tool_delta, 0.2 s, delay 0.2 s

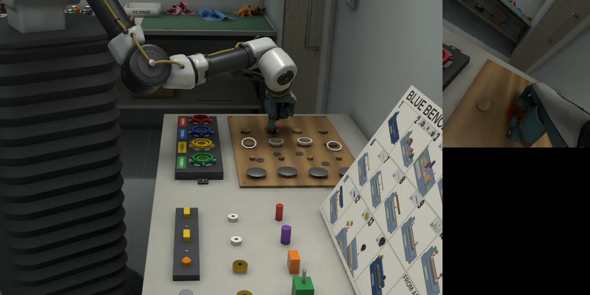R 148 540 1397, 0 100 0, 20 0 98, 13, tips 17 27 107, 17 66 108, 6 43 70, -10 40 62, -21 39 56. Base. Camera 551, 1 39 92, 100 -2 0

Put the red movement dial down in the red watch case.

R525499475503501507487t500503499i500497499m500500500r499502499l500501499 B500500500
